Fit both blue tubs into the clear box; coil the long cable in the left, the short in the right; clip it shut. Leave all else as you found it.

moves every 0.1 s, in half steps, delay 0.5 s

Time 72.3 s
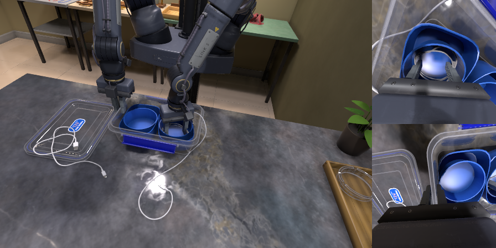C542 R450623400501600500598499481014e449492430 L502638390500600500415500448062e533508403

L500498502500382500500
L500500502500380500500
L500500502500380500500
L500498502500380500500
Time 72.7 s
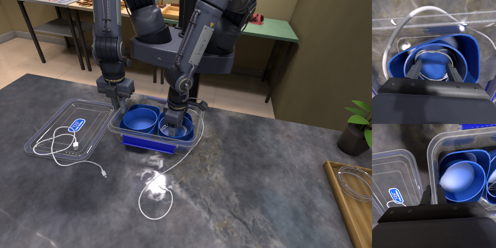C542 R450623400501600500598499480014e449491430 L502638390500600500489500401062e524506407

L500500502500380500500
L500500502500380500500
L502498501500380500500
L500498502500382500500e461506526
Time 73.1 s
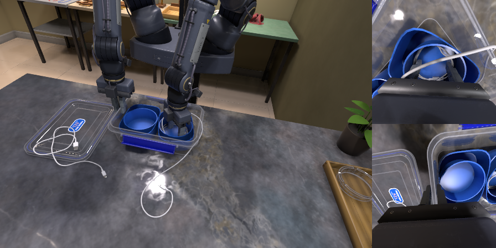C542 R450623400501600500598499480014e449491430 L502638390500600500570500429062e517505411

L500500502500380502500
L500500502500380502500
L502500501500380500500
L500500502500380500500
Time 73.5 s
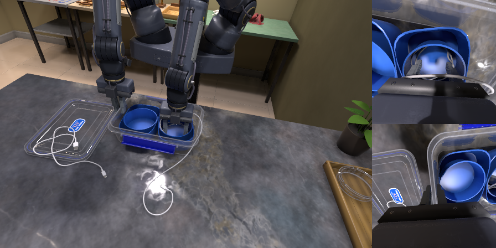C542 R450623400501600500598499480014e449491430 L502638390500600500599500511062e510505416

L499500502500380500500
L500500502500380500500
L502498501500380500500
L502496501500382500500
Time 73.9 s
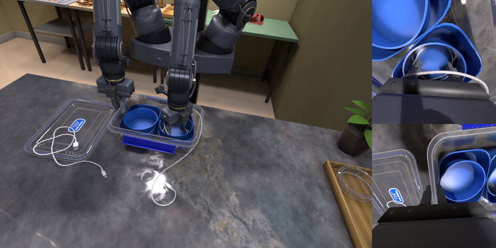C542 R450623400501600500598499480014e449491430 L502638390499600500554500584062e502507422

L500492502500382500500
L500488502500380500500e466520537
L502486501500388500500e470520532
L502490501500428500500e484512518
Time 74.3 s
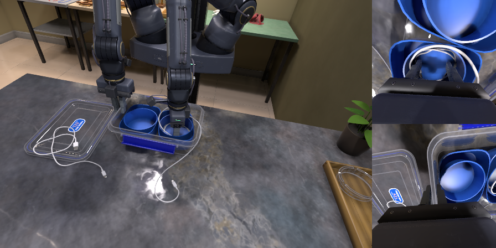C542 R450623400501600500598499480014e449491430 L502638390500600500467500595062e494511428

Le495506505
hold
L500500502500500500500
hold
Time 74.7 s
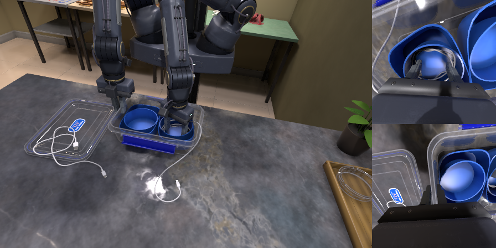C542 R450623400501600500598499481014e449491430 L502636390500600500406500535062e487515436

hold
hold
hold
hold
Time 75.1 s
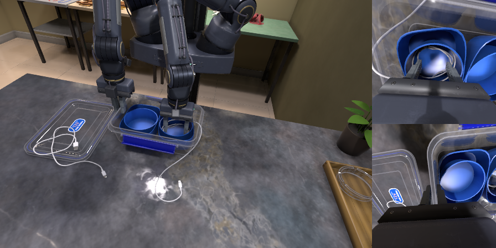C542 R450623400501600500598499481014e449491430 L502635390500600500401500515062e486515437

hold
hold
hold
hold
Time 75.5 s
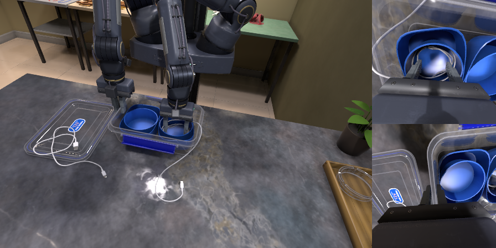C542 R450623400501600500598499481014e449491430 L502636390500600500401500515062e486515437

hold
hold
hold
L500498502500500500460
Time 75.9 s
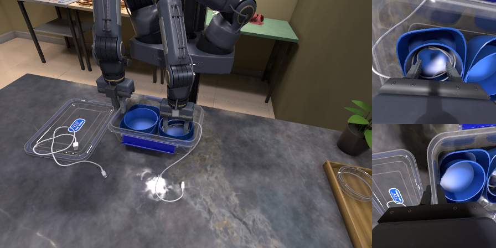C542 R450623400501600500598499481014e449491430 L502636390500600500401500515062e486515436

L500498502500500500460
L500498500500500500460
hold
L502500501500500500460
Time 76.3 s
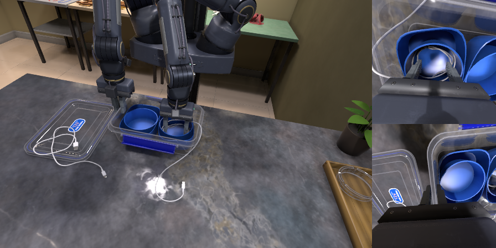C542 R450623400501600500598499481014e449491430 L502636390500600500401500515062e486515436

hold
hold
hold
hold
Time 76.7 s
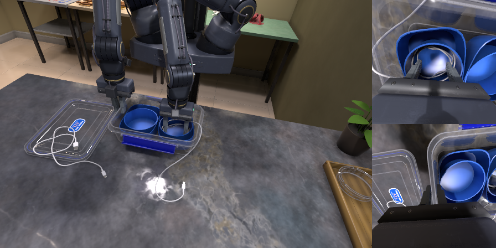C542 R450623400501600500598499481014e449491430 L502635390500600500401500515053e486515437

hold
L500496502
L501488496
L500478490
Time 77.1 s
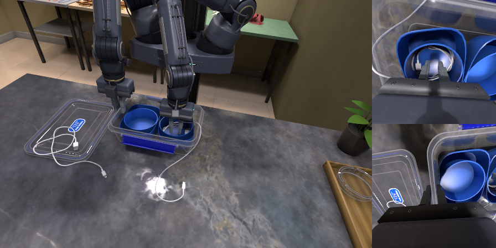C542 R450623400501600500598499481014e449491430 L502636390500600500401500515020e486515437

L499458488
L500436490
L501430496500532500500
L500436500500580500500
L502450500500610500500e533448499
L502468501500620500500e535456490
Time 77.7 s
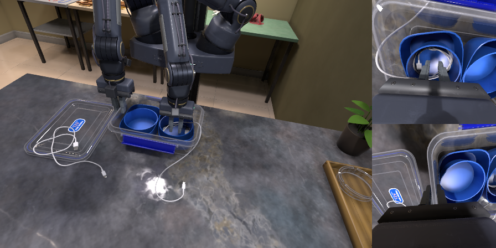C542 R450623400501600500598499481014e449491430 L502631388500600500401500515020e487513438

L502486501500620500500e537466481
L500494502498620500500
L500498502500618500500
L500498502500618500500
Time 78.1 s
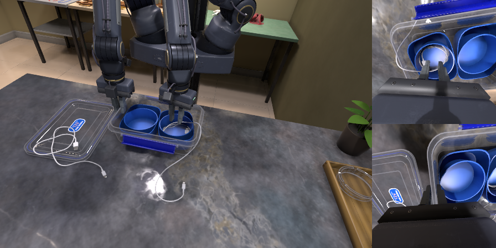C542 R450623400501600500598499481014e449492430 L501617388500600500420500560020e492501440

L500498500500618500500
L502498501500620500500
L502498501500620500500
L500498502500620500500
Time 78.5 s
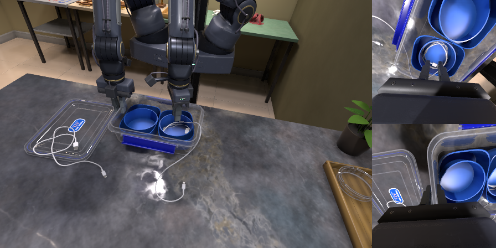C542 R450623400501600500598499481014e449491430 L502616388500600500497500600020e500494436

L500500502500620500500
L500500502498620500500
L500498502500620500500
L500498502500620500500
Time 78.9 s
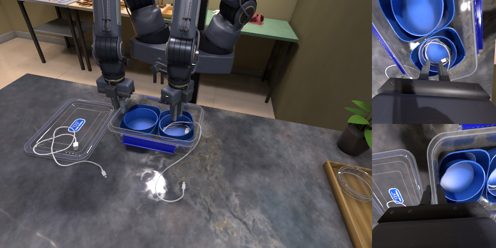C542 R450623400501600500598499481014e449491430 L502615388500600500576500565020e510490429

L502498500500620500500
L502500501500622500500
L500500502500618500500
L500498502498618500500e534506478
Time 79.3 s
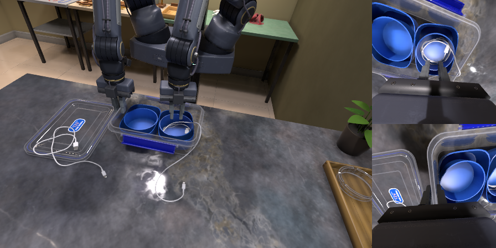C542 R450623400501600500598499481014e449491430 L501615388500600500598500481020e519489423

L500498502498618500500
L501498504500620500500
L502500501500620500500
L502500500498622500500
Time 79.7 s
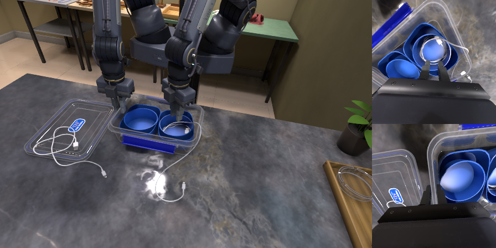C542 R450623400501600500598499481014e449491430 L502616388500600500547500412020e529489417

L500502502498620500500
L500506502500618498500
L500518502500618498500
L500532502500618500500
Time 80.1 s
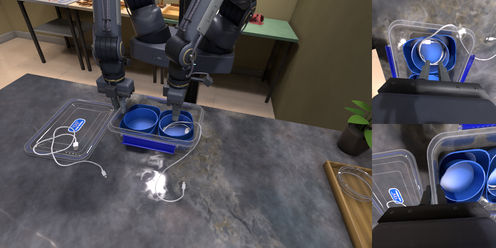C542 R450623400501600500598499481014e449491430 L502615388499600500461500408020e537491413

L501554504500590502500
L501576506500540500500
L502580510
R500500502 L501566512498500500500
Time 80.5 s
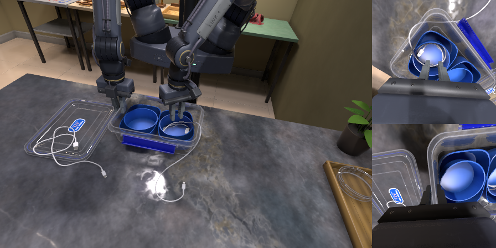C542 R450623400501600500598499481014e449491430 L502617387500600500404500473020e545496407

L502542510
L501518506
hold
hold
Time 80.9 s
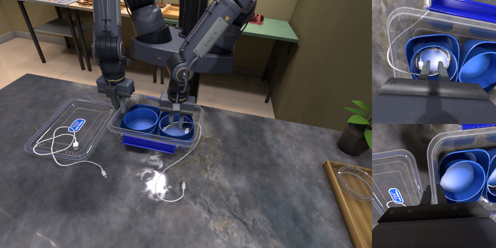C542 R450623400501600500598499481014e449491430 L502632388500600500401500513020e543507401

L500498502500500500540
L500500502500500500540
L500502502500492500540
L501500504500450500540e478492509
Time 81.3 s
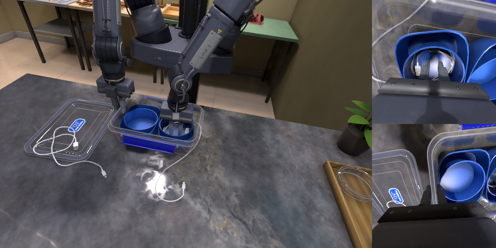C542 R450623400501600500598499481014e449491430 L502638390500600500401500513020e540511400

L501498506500406500539
L501500506500382500500
L503500503500382500500
L501500504500378500500
L501500506500380502500
L501500506500378502500
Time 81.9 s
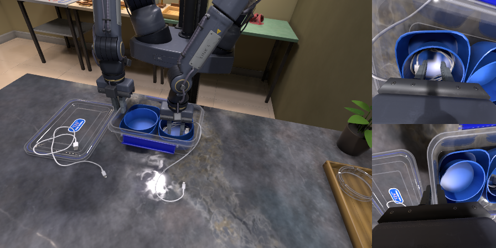C542 R450623400501600500598499481014e449491430 L502638390500600500401500488048e535509402

L501500504500380500500
L499500502500380500500
L496500501500380502500
L498500500500380502500
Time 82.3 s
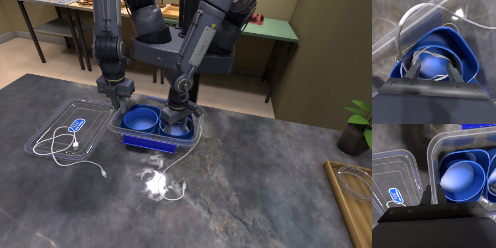C542 R450623400501600500598499481014e449491430 L502638390500600500447500415065e527506406

L499498502500380500500
L500500502500382500500
L500500502500378500500e462504523
L500500500500378502500
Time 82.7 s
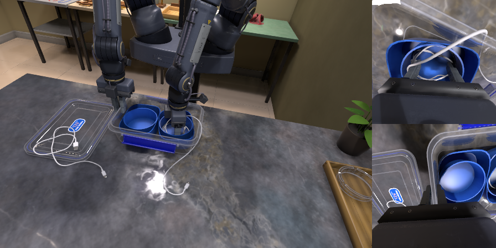C542 R450623400501600500598499481014e449491430 L502638391500600500532500405065e520505410

L498498500500378502500
L500500502500382500500
L500500502500378500500
L500500502500378500500
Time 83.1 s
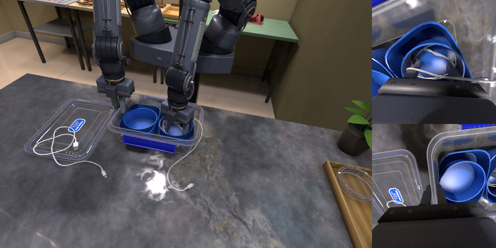C542 R450623400501600500598499481014e449492430 L502638391500600500594500466065e512505415

L500500502500380500500
L500500502500382500500
L500500502500380502500
L502498501500378502500e460522532
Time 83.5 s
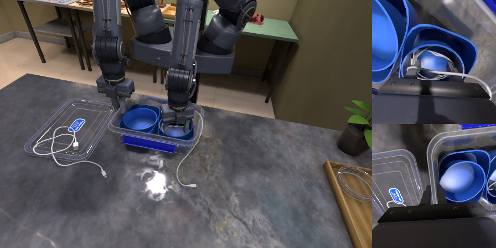C542 R450623400501600500598499481014e449492430 L502638390500600500585500552066e505506420

L502498501500380500500
L500496502500382500500
L500492502500380500500
L500488502500380500500
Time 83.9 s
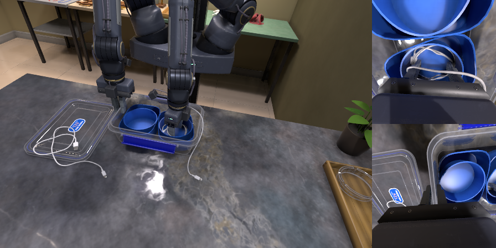C542 R450623400501600500598499481014e449492430 L502638391500600500513500599066e497509426

L500486500500390500500
L500492502500430500500
L502496501500472500500
hold
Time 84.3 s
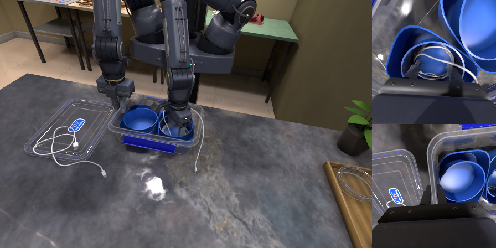C542 R450623400501600500598499481014e449491430 L502637391499600500430500571066e489514433

hold
hold
hold
hold
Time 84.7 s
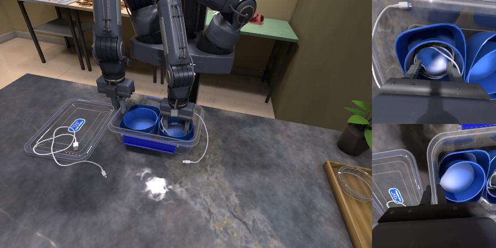C542 R450623400501600500598499481014e449492430 L502635391500600500401500515066e486516437

hold
hold
hold
hold
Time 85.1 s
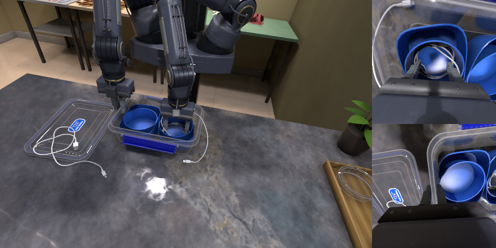C542 R450623400501600500598499481014e449491430 L502635391500600500401500515066e486516437

hold
hold
hold
L500500502500500500460
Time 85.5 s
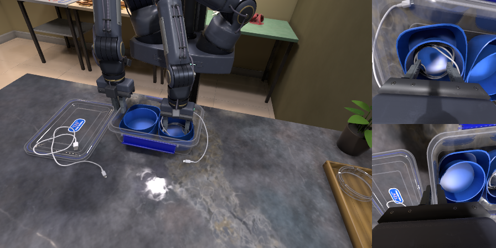C542 R450623400501600500598499481014e449491430 L502635391500600500401500515066e486516437

L500498502500500500460
L500498502500500500460
L500498500500500500461
hold
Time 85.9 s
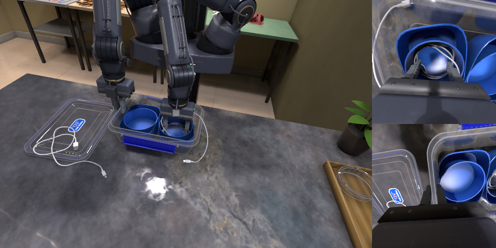C542 R450623400501600500598499481014e449491430 L502635391500600500401500515066e486516437

hold
hold
hold
hold
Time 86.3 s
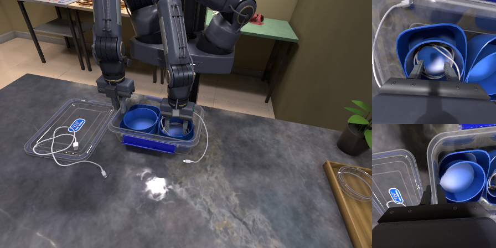C542 R450623400501600500598499481014e449492430 L502635391500600500401500515038e486516437

hold
L501490496
L498478484
L497460480e500488508
L499438486e501472520
L499428494500528500500e511456520
L500436500500574500500e523446511
